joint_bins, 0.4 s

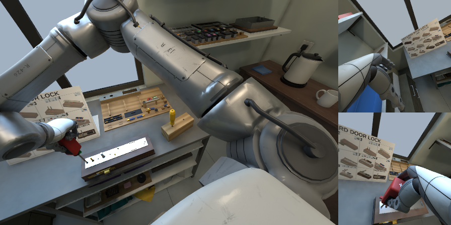R joints 109 20 -97 95 -104 86 -37, 553 79 235, 12 15 -98, 74 -67 -1, 35, tips 14 24 134, 26 75 136, 7 75 135, -12 46 60. L joints -16 86 59 129 95 -95 33, 405 514 466, 0 0 -100, -100 0 0, 104, tips 9 10 133, 25 -112 135, 7 -113 135, -11 -113 131. Torso joints 721. Base. Head -39 46. Camera 117 -47 661, 54 -44 -72, -63 -78 0

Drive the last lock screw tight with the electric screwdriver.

129 131 129 131 126 125 124 50 128 128 128 128 128 128 128 128 128 128 128 128 128 128 128 128 128 128 128 255 128 128 128 128 128 128 128 128 128 128 128 128 128 128 128 128 128 128
